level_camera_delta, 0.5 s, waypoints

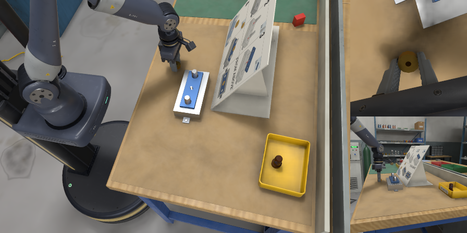R -114 800 683, 0 100 0, -30 0 -95, 30. Base. Camera 1678, -13 86 49, 99 15 0

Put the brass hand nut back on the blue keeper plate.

R511417473500500500470 B500500500
